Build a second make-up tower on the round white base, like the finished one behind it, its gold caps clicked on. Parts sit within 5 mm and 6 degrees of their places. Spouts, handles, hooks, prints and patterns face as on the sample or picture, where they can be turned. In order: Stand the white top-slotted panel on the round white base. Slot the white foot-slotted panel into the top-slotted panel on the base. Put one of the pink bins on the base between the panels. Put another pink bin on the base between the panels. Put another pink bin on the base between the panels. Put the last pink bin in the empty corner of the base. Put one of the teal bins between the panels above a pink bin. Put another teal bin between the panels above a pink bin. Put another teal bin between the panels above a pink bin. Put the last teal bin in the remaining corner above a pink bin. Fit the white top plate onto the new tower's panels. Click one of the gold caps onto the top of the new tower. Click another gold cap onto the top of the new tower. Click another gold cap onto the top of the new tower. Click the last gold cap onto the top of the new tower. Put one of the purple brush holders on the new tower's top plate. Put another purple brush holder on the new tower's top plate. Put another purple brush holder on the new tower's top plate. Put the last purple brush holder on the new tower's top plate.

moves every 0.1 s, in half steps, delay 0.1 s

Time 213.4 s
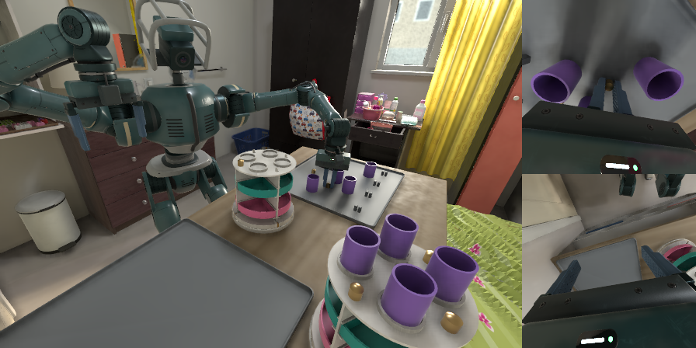C527 R420543378500600499563501577110e351517384 L565605438499600500405499532015e551534510

L498460492
L494452480
L487440468
L480428457e487464461
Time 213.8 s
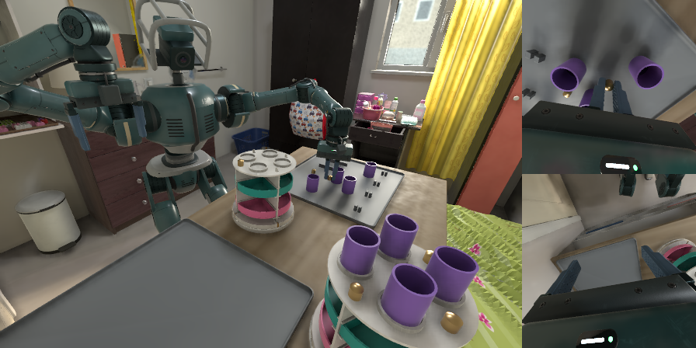C527 R421543378500600499563501577110e351517384 L564596436499600500405499532015e550531509

L472418447
L462416443
L455422441
L447428438
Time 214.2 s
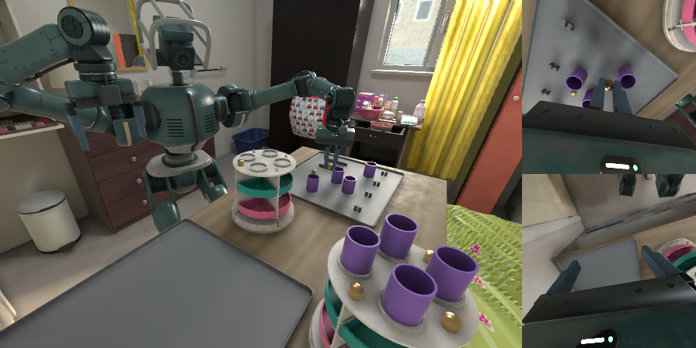C527 R420543378500600499563501577110e351517384 L558580425499600500405499532015e547524499

L438436437501500498500
L432444439
L429450436e457470437
L426454434e452472434
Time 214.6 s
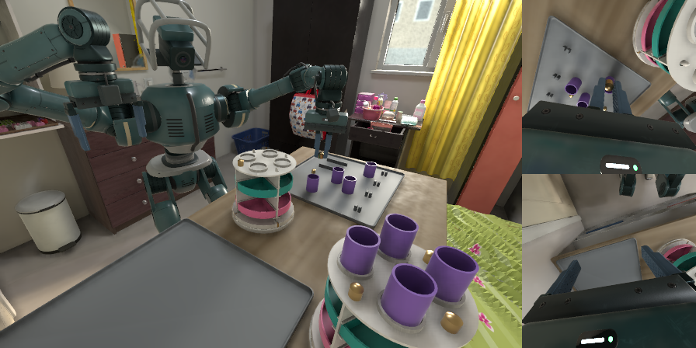C527 R420543378500600499563501577110e351517384 L546565412500600501405500532015e540517486

L424460433e450480433
L422472432e447488431
L421486429e441496428
L422500432e441504432
